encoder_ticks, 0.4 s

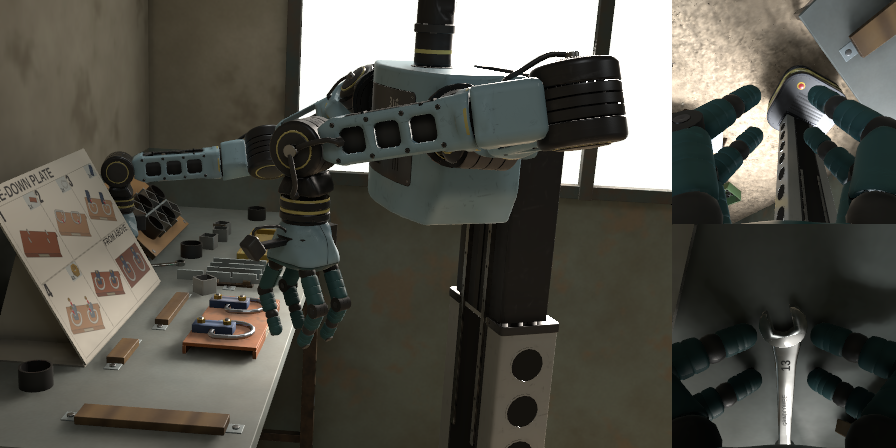R joints 41 46 -32 54 54 -85 74, 520 -481 -7, 0 0 -100, 16 -99 0, 32, tips 19 -24 109, 19 24 109, -19 24 109, -19 -24 109. L joints 3 105 -9 132 98 -76 158, 340 336 171, 0 1 -100, 47 -88 -1, 33, tips 19 25 131, 19 -25 131, -19 -25 131, -19 25 131. Torso joints 754. Base. Camera 591 1291 546, -28 -93 -24, -96 28 4
2520,2568,1680,2661,2664,1082,2887,32,19,-24,109,19,24,109,-19,24,109,-19,-24,109,2087,3246,1946,3555,3158,1180,3846,33,19,25,131,19,-25,131,-19,-25,131,-19,25,131,754,0,0,2048

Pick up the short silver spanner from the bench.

2520,2567,1680,2658,2664,1084,2886,23,19,-19,109,19,21,110,-19,17,109,-19,-16,109,2084,3245,1950,3555,3158,1178,3846,33,19,24,131,19,-25,131,-19,-26,131,-19,25,131,754,0,0,2048
